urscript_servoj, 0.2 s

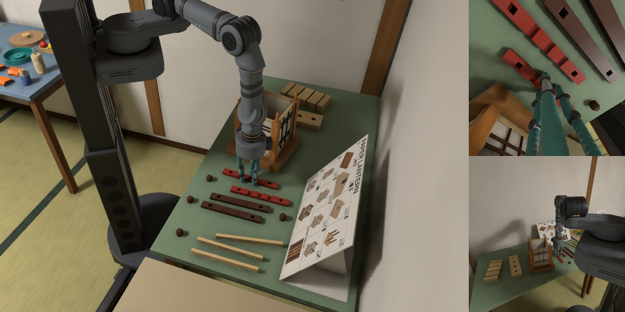R joints -11 70 85 90 2 5 -27, 395 -260 16, 0 0 -100, -59 -81 0, 35. Torso joints 915. Base. Camera 115 -1142 999, 18 70 -69, 97 -24 0
servoj([-0.1980, 1.2151, 1.4889, 1.5752, 0.0355, 0.0875, -0.4639])
rq_move(185)
set_torso([0.915])
set_base([0.000, 0.000, 0.0000])

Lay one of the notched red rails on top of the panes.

servoj([-0.2315, 1.2540, 1.3982, 1.6651, 0.0416, 0.0876, -0.4841])
rq_move(254)
